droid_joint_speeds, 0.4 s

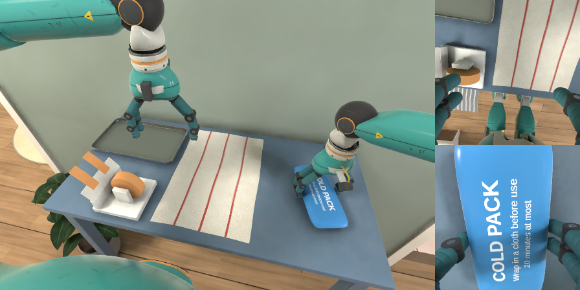R joints 111 80 -94 107 -82 73 124, 493 -280 34, 0 0 -100, -26 97 0, 84, tips 0 -50 146, 12 51 147, -12 51 147. L joints 130 61 -75 110 -65 94 -5, 423 92 222, 0 0 -100, 10 -99 0, 106, tips 0 62 146, 12 -61 147, -12 -61 147. Torso joints 406. Base. Camera 87 -107 539, 70 17 -69, 24 -97 0

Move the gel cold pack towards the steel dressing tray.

[0.21, -0.33, 0.03, 0.03, 0.08, 0.09, -0.42, 0.45, 0.000, 0.000, 0.000, 0.000, 0.000, 0.000, 0.000, 0.000, 0.000, 0.03, 0.15, -0.09, 0.29, 0.03, -0.14, 0.86, 0.36, 0.000, -0.019, 0.000, 0.000, 0.037, 0.000, 0.000, 0.037, 0.000, -0.001, 0.000, 0.000, 0.000]
